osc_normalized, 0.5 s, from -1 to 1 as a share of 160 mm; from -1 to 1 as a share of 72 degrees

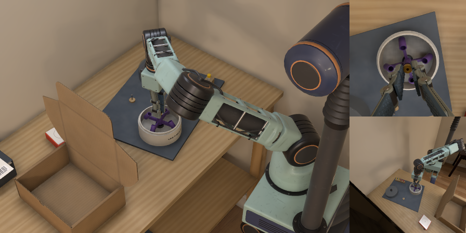R 506 -40 107, -1 -1 -100, -9 100 -1, 17. Base. Camera -252 1063 1418, 38 -60 -71, -85 -53 -1

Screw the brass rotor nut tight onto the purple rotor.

[-0.002, 0.002, 0.000, 0.003, -0.003, -0.167, 1.00, 0.000, 0.000, 0.000]
